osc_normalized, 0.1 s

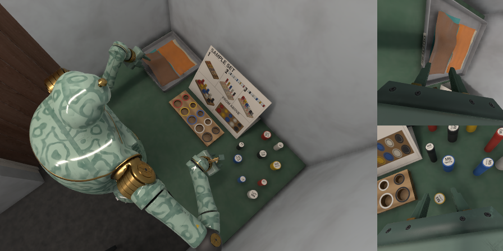R 379 -347 92, 55 -12 -82, -18 -98 1, 52. L 445 313 139, 52 -3 -85, 85 -8 52, 45. Base. Camera 149 -416 1164, 21 26 -94, 76 -66 -1

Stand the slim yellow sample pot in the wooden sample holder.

[-0.002, 0.002, -0.002, 0.000, 0.000, 0.000, 0.05, 0.000, 0.000, 0.000, 0.000, 0.000, 0.000, 0.18, 0.000, 0.000, 0.000]
